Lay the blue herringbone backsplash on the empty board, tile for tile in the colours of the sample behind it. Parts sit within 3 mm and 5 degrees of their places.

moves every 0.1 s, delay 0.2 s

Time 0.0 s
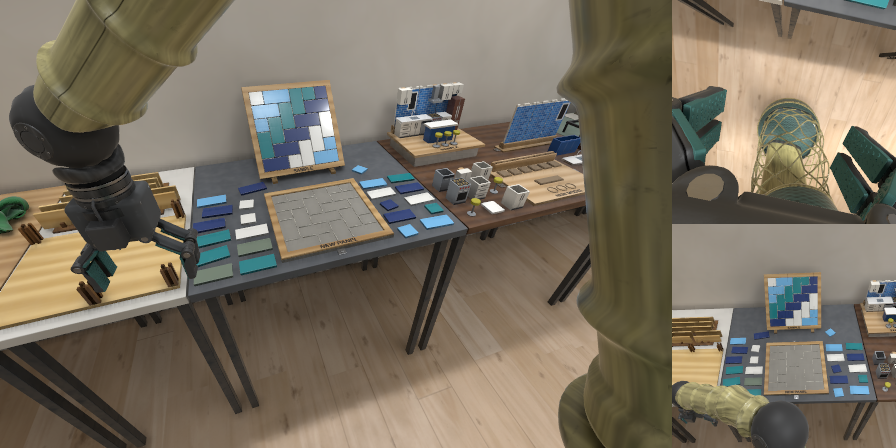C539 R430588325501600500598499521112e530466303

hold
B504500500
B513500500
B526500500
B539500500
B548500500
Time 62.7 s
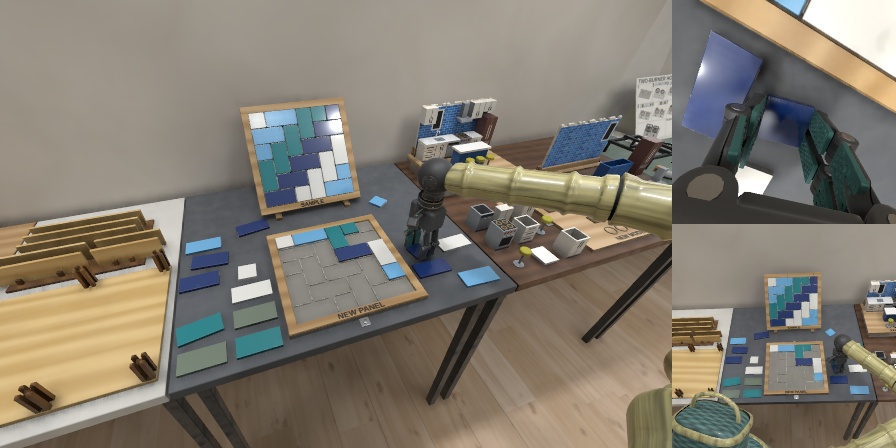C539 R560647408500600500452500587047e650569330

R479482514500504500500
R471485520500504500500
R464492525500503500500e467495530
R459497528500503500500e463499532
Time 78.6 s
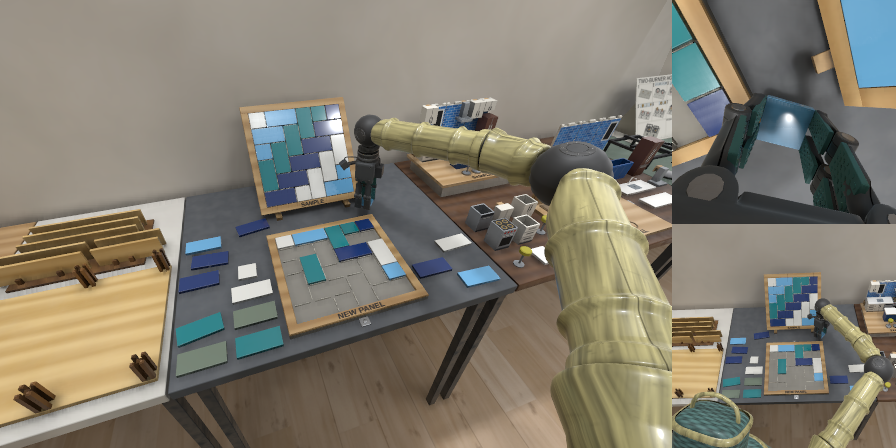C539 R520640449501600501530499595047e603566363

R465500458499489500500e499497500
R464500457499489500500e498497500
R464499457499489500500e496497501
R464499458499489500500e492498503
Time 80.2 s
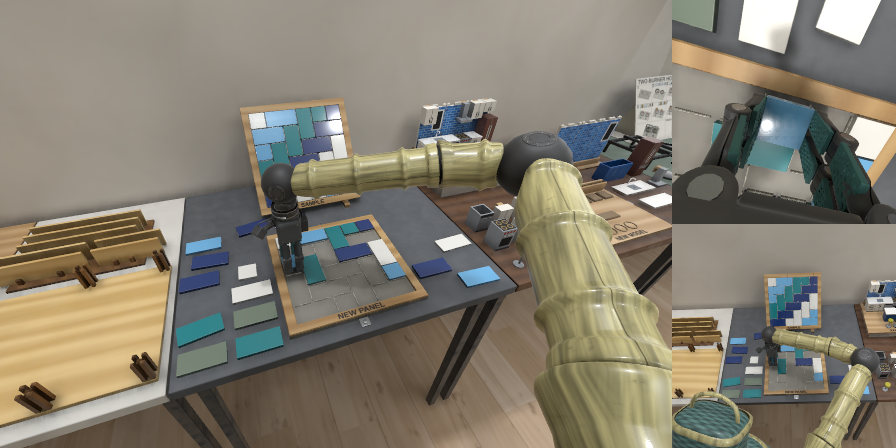C539 R470644388501600500468500595047e587564368

hold
R500504501500500499500
R501508501
R501510500
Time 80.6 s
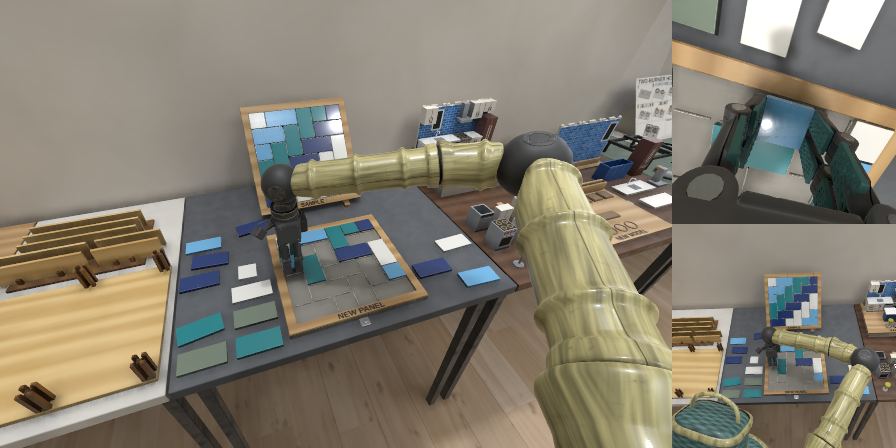C539 R470644388501600500468500595047e587564368

R500508500500500500510
R500505499500500500509
hold
hold
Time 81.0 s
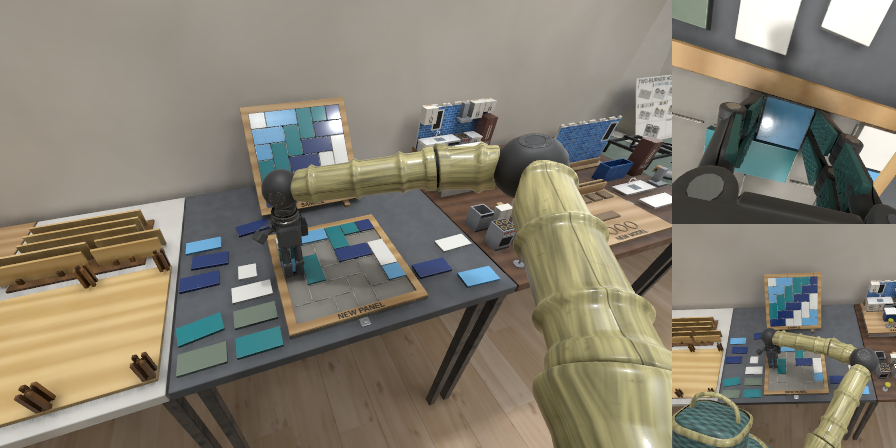C539 R470648388501600500467501595057e587565368

R500500500
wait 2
R500495500
R498491500e499498500
R493487502e495497501
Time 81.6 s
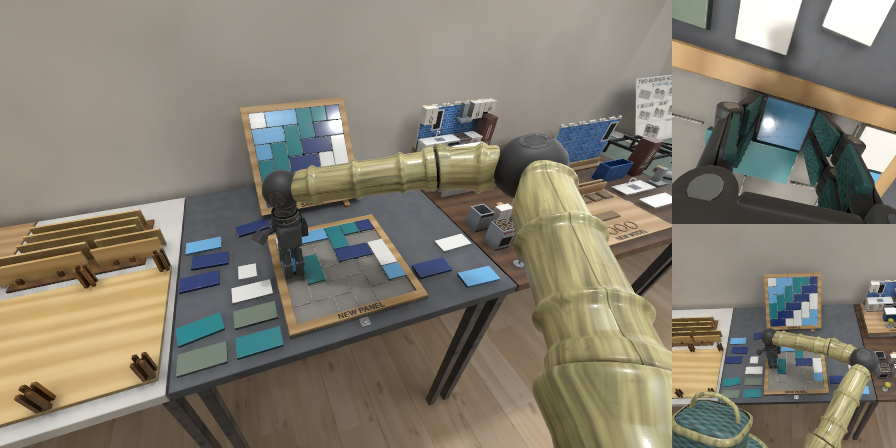C539 R471647388501600500468501595056e587564368

R486486505e489494502
R475486509e476496505
R465488512e468497506
R456493515e457498507
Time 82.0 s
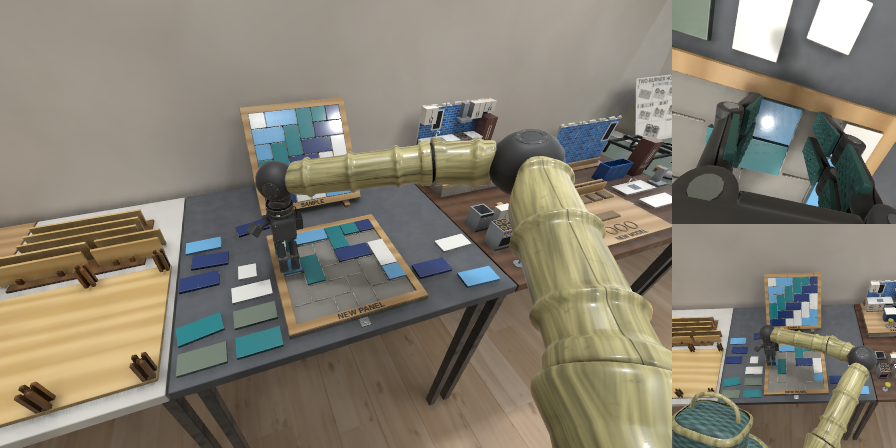C539 R465641391501600500468501595056e581563369

R451498518e449502507
R447500519e445506506
R447501519e446507503
R448501518e447506500
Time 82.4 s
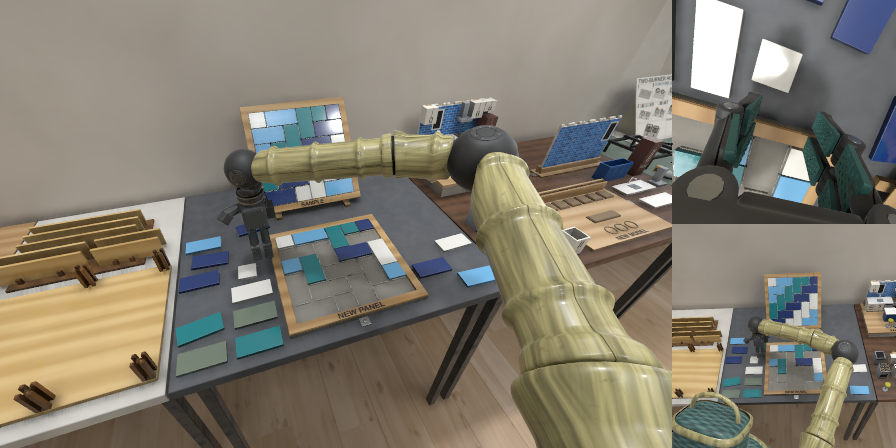C539 R444640398501600499467501595056e560564372

R448501518e447506497
R448502519e443508495
R449505518e444510492
R456508516e449511491
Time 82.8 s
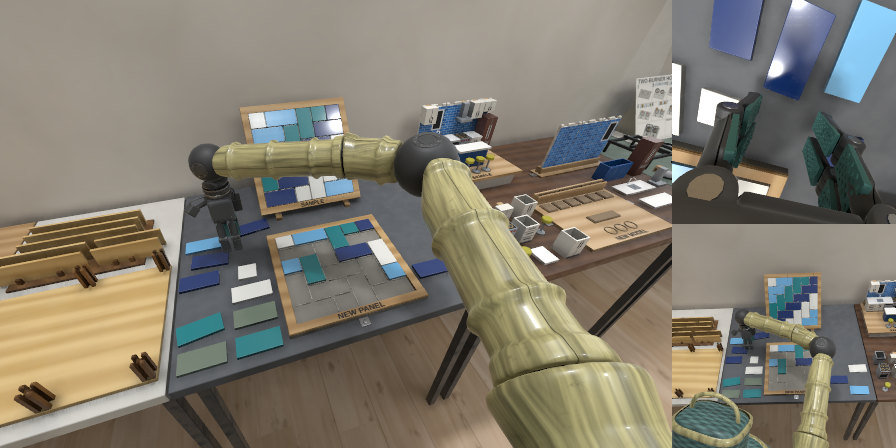C539 R421640406501600499467502595056e535567371

R463510513502500501500e457512491
R474509510
R483507507
R492504504
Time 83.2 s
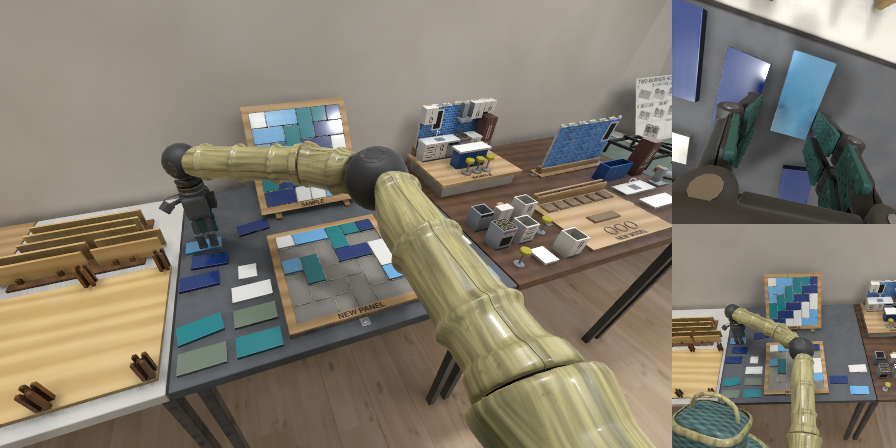C539 R405643411501600499467501595056e516571367

hold
hold
hold
R499507499
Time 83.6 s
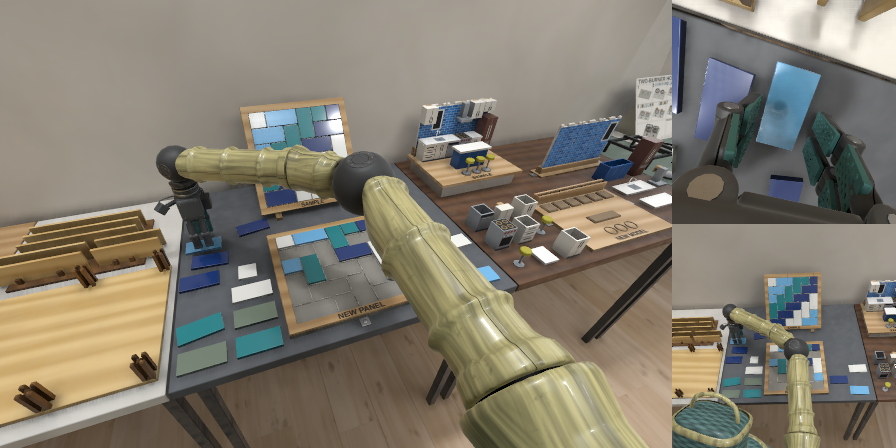C539 R403644412501600500467500595056e514572366

R499515499
R500515499
R500508500
R500503500
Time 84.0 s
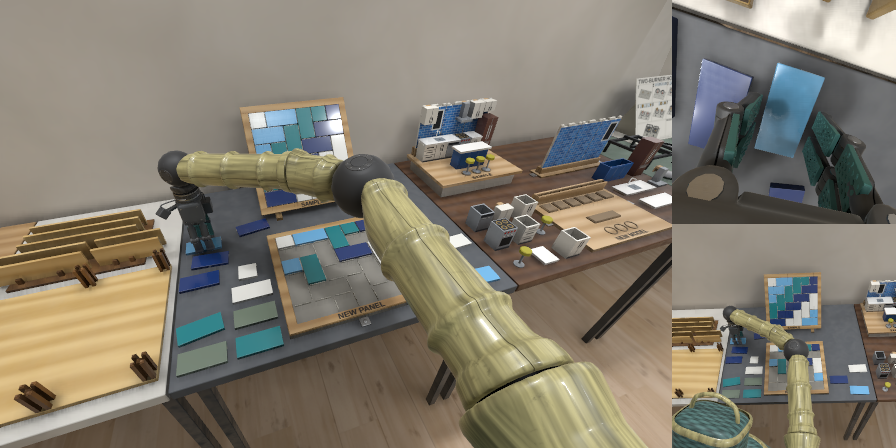C539 R403649412501600500467500595056e513574366

hold
hold
R500500500500500500485
hold
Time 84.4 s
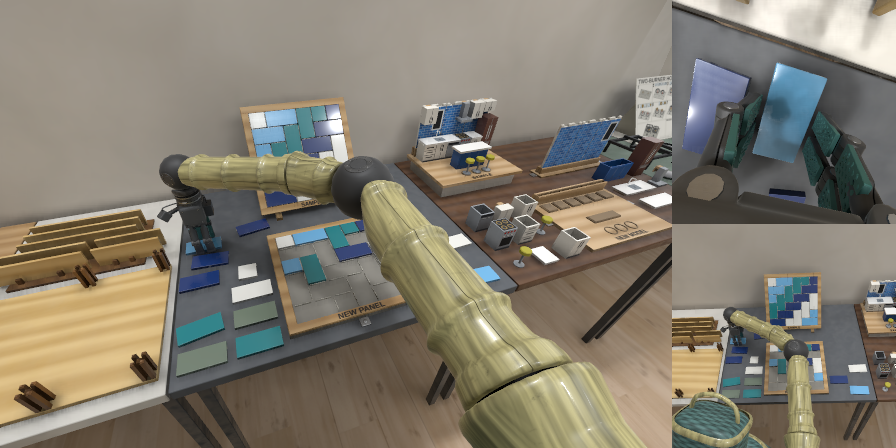C539 R403650412500600500467500595056e513575366

hold
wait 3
R500494500500500500490
R501487499e503497501
R507481498
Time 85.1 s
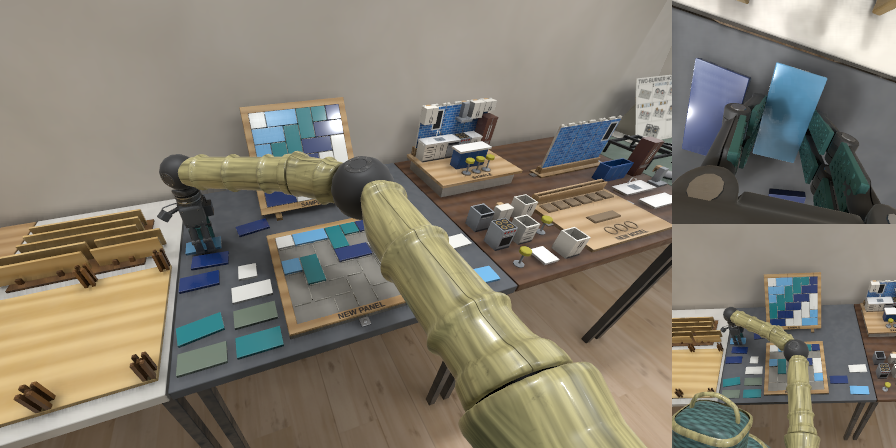C539 R403650412500600500467500595048e513574366

R514480498
R526482497
R536486495e542487509
R545491494e550493510
